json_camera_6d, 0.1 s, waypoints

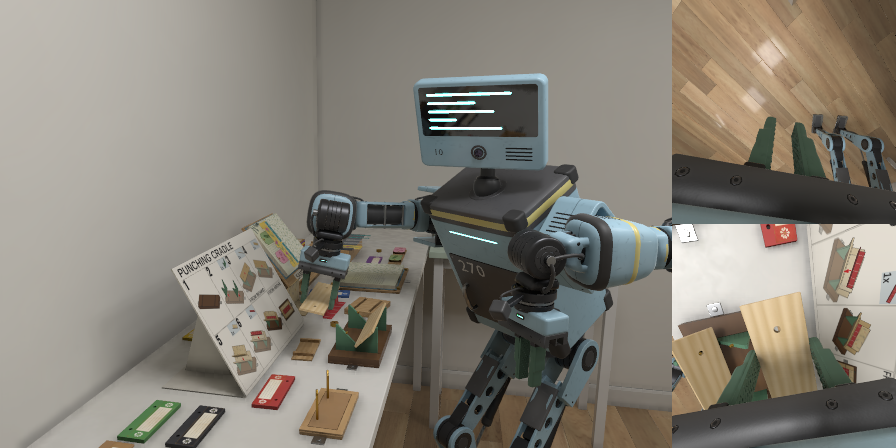R -43 181 1281, -17 96 22, -97 -21 14, 57. L 320 251 904, 1 98 20, -37 -18 91, 20. Base. Camera 562, -1 -98 -19
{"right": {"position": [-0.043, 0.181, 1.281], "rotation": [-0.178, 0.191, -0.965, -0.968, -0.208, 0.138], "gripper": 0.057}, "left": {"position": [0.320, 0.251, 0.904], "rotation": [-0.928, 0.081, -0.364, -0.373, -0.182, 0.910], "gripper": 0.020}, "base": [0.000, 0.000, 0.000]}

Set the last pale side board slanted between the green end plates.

{"right": {"position": [-0.001, 0.170, 1.287], "rotation": [-0.211, 0.192, -0.959, -0.900, -0.420, 0.113], "gripper": 0.047}, "left": {"position": [0.320, 0.252, 0.904], "rotation": [-0.928, 0.072, -0.366, -0.373, -0.176, 0.911], "gripper": 0.020}, "base": [0.000, 0.000, 0.001]}
